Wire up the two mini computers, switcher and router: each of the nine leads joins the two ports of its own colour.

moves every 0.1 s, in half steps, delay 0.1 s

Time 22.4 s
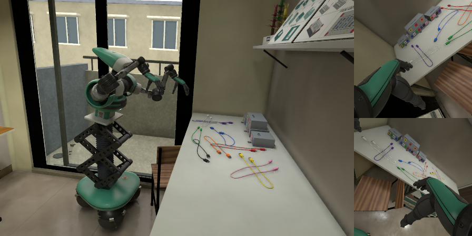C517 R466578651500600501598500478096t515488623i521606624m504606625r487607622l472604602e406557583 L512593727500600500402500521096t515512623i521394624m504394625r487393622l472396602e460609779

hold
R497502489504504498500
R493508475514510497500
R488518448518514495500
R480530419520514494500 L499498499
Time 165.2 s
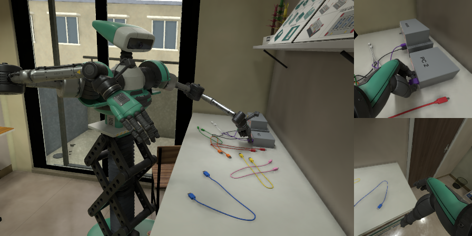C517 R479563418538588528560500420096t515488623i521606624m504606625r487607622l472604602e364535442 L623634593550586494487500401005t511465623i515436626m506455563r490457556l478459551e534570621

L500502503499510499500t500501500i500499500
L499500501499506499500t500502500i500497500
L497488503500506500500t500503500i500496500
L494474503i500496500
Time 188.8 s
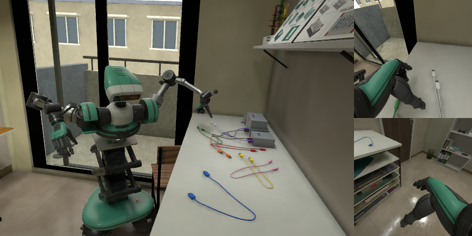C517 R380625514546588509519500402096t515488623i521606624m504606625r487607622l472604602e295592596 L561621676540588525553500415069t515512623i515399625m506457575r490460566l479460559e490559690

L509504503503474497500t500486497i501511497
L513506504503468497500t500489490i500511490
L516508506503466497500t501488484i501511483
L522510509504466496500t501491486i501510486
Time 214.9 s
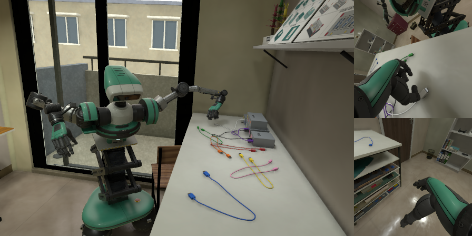C517 R380625514546588509519500402096t515488623i521606624m504606625r487607622l472604602e295591596 L577633682513598483578501563016t517475606i517431608m506456574r490460566l478461559e514579688

L526498513496480496500
L507498504499492499500
hold
hold
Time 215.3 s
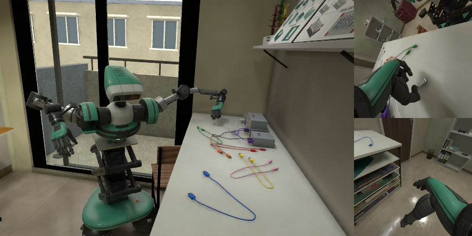C517 R380625514546588509519500402096t515488623i521606624m504606625r487607622l472604602e295591596 L583633685518597482567501574016t517475606i517431608m506456574r490460566l478461559e515584689

L503520497
L507538495
L507542495
L505536494500502497500
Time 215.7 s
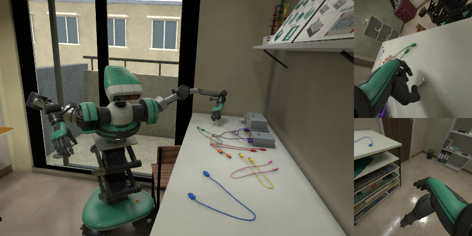C517 R380625514546588509519500402096t515488623i521606624m504606625r487607622l472604602e295591596 L584636685519597482567501574016t517475606i517431608m506456574r490460566l478461559e516585689

L504528496
L504522496
L503514497
L501510499
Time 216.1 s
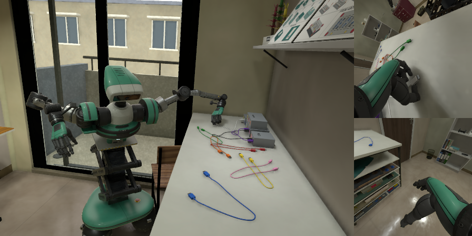C517 R380625514546588509519500402096t515488623i521606624m504606625r487607622l472604602e295591596 L585643684520596482567500574016t517475606i517431608m506456574r490460566l478461559e517587689

hold
hold
hold
Lt501497500i500502500
Lt501495500i500505500
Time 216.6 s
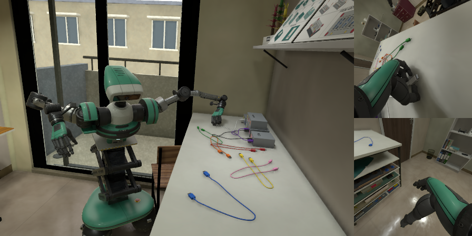C517 R380625514546588509519500402096t515488623i521606624m504606625r487607622l472604602e295591596 L585644684520596482567500574016t517475606i517431607m506456574r490460566l478461559e517587689

L500500500
Li500504501
Li501504501
Lt500499500i501504500
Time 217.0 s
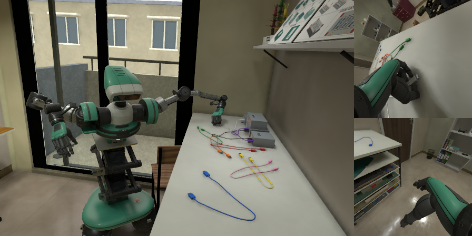C517 R380625514546588509519500402096t515488623i521606624m504606625r487607622l472604602e295591596 L585644684520596482567500574009t518470606i518436608m506456574r490460566l478461559e517587689

Lt500497500
Lt500496500i500502500
Lt500500499
Lt500499499i500503499m500500498r500500498l500500499
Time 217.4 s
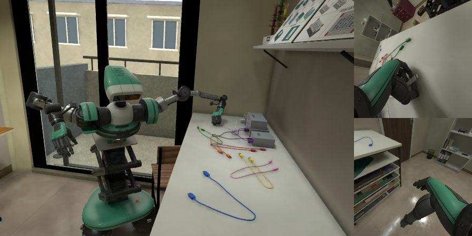C517 R380625514546588509519500402096t515488623i521606624m504606625r487607622l472604602e295591596 L585644684520596482567500574005t518468607i518439608m506456574r490460566l478461559e517587689

Lt501496498i501505498m500500497r500500497l501500497
Lm500500497r500500497
Lm500500497r500500497l501499497
Lt500498499i500503499m500500497r500500497
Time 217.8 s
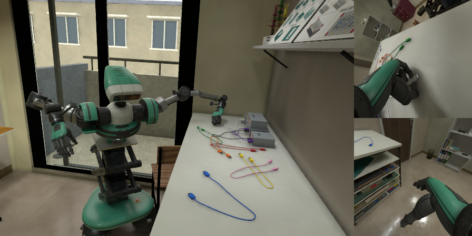C517 R380625514546588509519500402096t515488623i521606624m504606625r487607622l472604602e295591596 L585644684520596482567500574004t518467606i519441607m507456571r490460563l479461557e517587689

Lm500500497r500500497l500500498
Lm500500497r500499498l500500498
hold
Lt499499499
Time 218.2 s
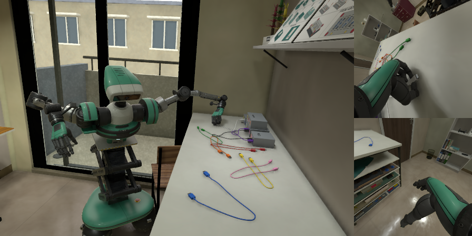C517 R380625514546588509519500402096t515488623i521606624m504606625r487607622l472604602e295591596 L585644684520596482567500574004t518467606i518441607m507456567r490459560l479460554e517587689

Lm500500501l500500501
Lr499500501
L500500497500502500500
L491494489500516500500
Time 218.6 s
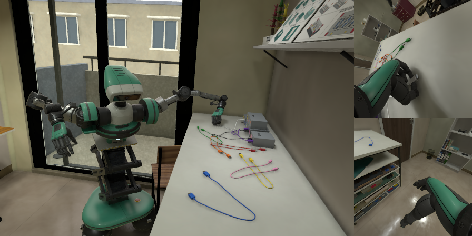C517 R380625514546588509519500402096t515488623i521606624m504606625r487607622l472604602e295591596 L585644684520596482568500574004t518467606i518441607m507456568r490459560l479460554e517587689

L481490480501530501500
L472492471501536501500
L470496467501536501500
L470496467503536503500
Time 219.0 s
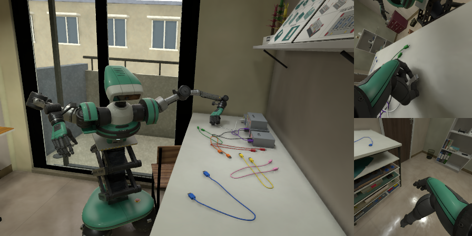C517 R380625514546588509519500402096t515488623i521606624m504606625r487607622l472604602e295591596 L581643679515597479582500557004t518467606i518441608m507456568r490459560l478460555e517585688

L472496469504536501500
L478498474504536501500
L482498481504536501500
L488500489503536503500
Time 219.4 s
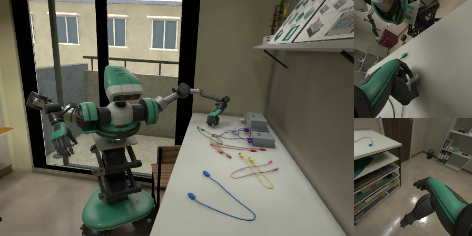C517 R380625514546588509519500402096t515488623i521606624m504606625r487607622l472604602e295591596 L575643672508598479594499533004t518467606i518441608m507456568r490459560l478460555e516580685

L496500496503536503500
L500502500504536501500e513504474
L501500501506536500500
L504500501506536500500
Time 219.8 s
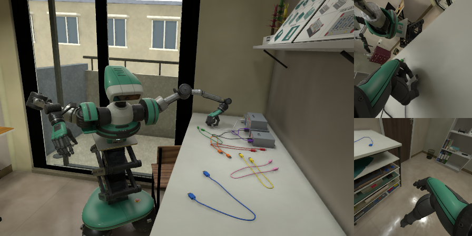C517 R380625514546588509519500402096t515488623i521606624m504606625r487607622l472604602e295591596 L574643672501598481600500506004t518467606i518441608m507456568r490459560l478460555e518581681

L504500501506536500500
L503502503506536500500
L504500504506536500500
L506500503507536498500
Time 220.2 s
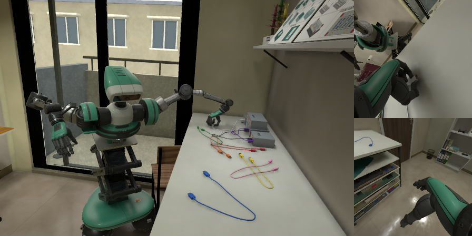C517 R380625514546588509519500402096t515488623i521606624m504606625r487607622l472604602e295592596 L575643672497599485598500482004t518467606i518441608m507456568r490459560l478460555e520581676

L507500501507536495500
L509500503508536494500
L507500504510536495500
L509500503511534494500
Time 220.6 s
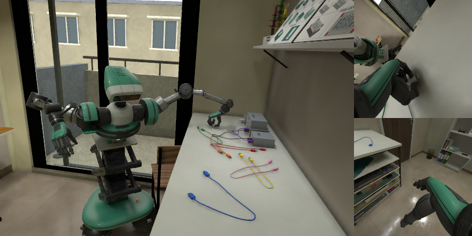C517 R380625514546588509519500402096t515488623i521606624m504606625r487607622l472604602e295592596 L576643673496600492588500453004t518467606i518441608m507456568r490459560l478460555e520579673

L510500504514532491500
L512500505517530488500
L513500504516528485500
L514500505516528482500
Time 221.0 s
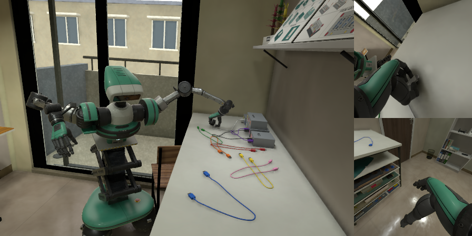C517 R380625514546588509519500402096t515488623i521606624m504606625r487607622l472604602e295592596 L579644674502600503575500434004t518467606i518441608m507456568r490459560l478460555e518574671

L514500505518526481500
L514500505519524479500
L514502505518524478500e482482511
L516502506515524478500e483490528
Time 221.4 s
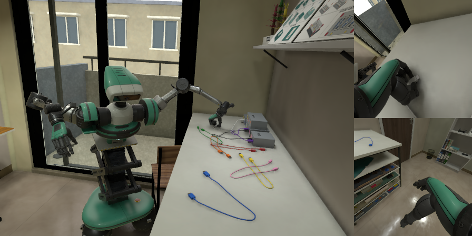C517 R380625514546588509519500402096t515488623i521606624m504606625r487607622l472604602e295592596 L583644676518597514560500420004t518467606i518440608m507456568r490459560l478460555e514568668

L519502506513524477500e483492528
L517502508515524475500e483494525
L519502506513524474500e484496526
L520502508512524473500e487498529
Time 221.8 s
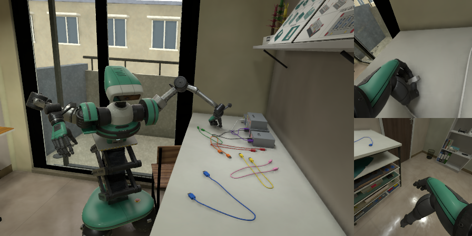C517 R380625514546588509519500402096t515488623i521606624m504606625r487607622l472604602e295592596 L587644677535592519547500412004t518467606i518440608m507456568r490459560l478460555e511567674

L520502508510522474500e491502527
L512504505506512484500e495504517
L504502501e499502504
L501500499500500500500
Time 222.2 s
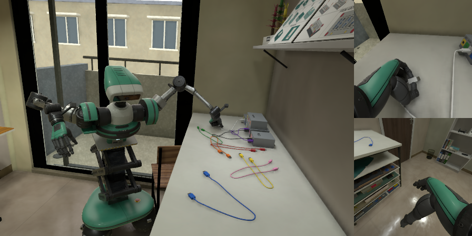C517 R380625514546588509519500402096t515488623i521606624m504606625r487607622l472604602e295592596 L591644679553583518533500406004t518467606i518440608m507456568r490459560l478460555e508567679

hold
L501496501
L504472501500504500500e492502520
L511446500500508500500e485500527
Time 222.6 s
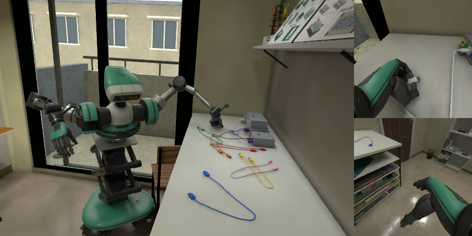C517 R380625514546588509519500402096t515488623i521606624m504606625r487607622l472604602e295592596 L592643678553583518533500406004t517467606i518440608m507456568r490459560l478460555e508567679

L531430499501516499500e485496516
L554428498500522497500
L575444496500526497500
L589466495501528499500
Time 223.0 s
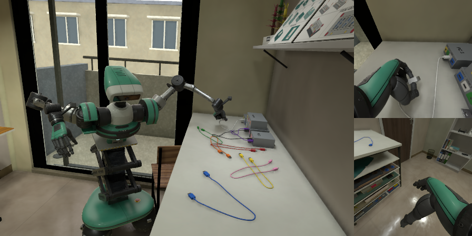C517 R380625514546588509519500402096t515488623i521606624m504606625r487607622l472604602e295592596 L600629678555582511520499402004t517467606i518440608m507456568r490459560l478460555e506567683

L595494495501528499500t500499500i501504498
L595516492500526497500m500500499r500499499
L586538492498524496500t500498500i501505498l500500499
L572550496501522496500t500497499m500500498r500499498l500499498
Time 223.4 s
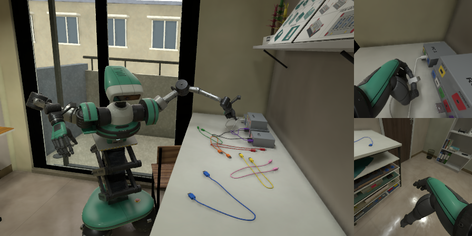C517 R380625514546588509519500402096t515488623i521606624m504606625r487607622l472604602e295592596 L620629676557582500501500400004t517467606i518441608m507456567r490459560l478460555e514574680

L552550497501518496500i501506497m500499498r500499498
L532542497500514497500i501505497r500499498
L515524498m500500499
Lt500498499i500504498
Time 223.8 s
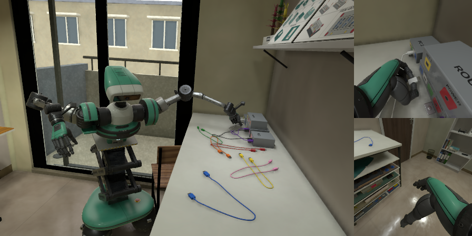C517 R380625514546588509519500402096t515488623i521606624m504606625r487607622l472604602e295592596 L630638675557582494489500401004t517468607i519441608m507455565r490458558l478459553e520583679

Li500503498m500501501r500501501l501501501
Lm500501502r500501502
L501500501m500500502l501501502
L506500500500504500500m500500502
L508500497499506501500
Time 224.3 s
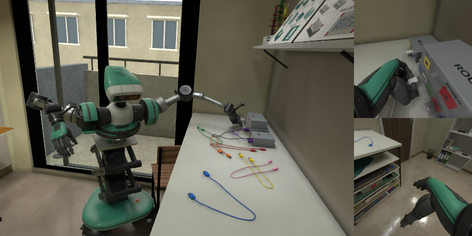C517 R380625514546588509519500402096t515488623i521606624m504606625r487607622l472604602e295592596 L631638675558581493488500401004t517467607i518441608m507456566r490459559l479460554e521584678

L510498498500508503500
L510498498500508503500
L508498497
L507500498
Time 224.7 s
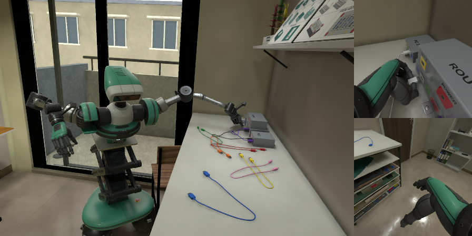C517 R380625514546588509519500402096t515488623i521606624m504606625r487607622l472604602e295592596 L633638674556582490483500401004t517467607i518441608m507456568r490458560l479460555e521585679

L506500500
L504498501501500499500
L503500500507500498500
L503502500507500498500
